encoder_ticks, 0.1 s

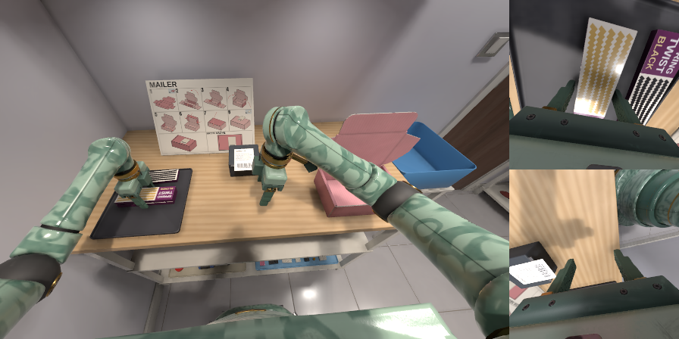R joints 58 20 -53 111 119 -141 38, 411 -51 141, -1 19 -98, -100 2 1, 70. L joints 38 33 -22 85 90 -133 -25, 499 344 22, -1 0 -100, 100 -1 -1, 68. Torso joints 360. Base. Head -5 49. Camera 136 -6 543, 66 -5 -75, -8 -100 0
2703,2274,1445,3311,3397,445,2485,70,2480,2427,1796,3019,3073,531,1760,68,360,0,0,2048,1995,2602

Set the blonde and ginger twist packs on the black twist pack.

2703,2274,1445,3311,3397,445,2485,70,2482,2428,1795,3017,3074,530,1760,46,360,0,0,2048,1995,2602
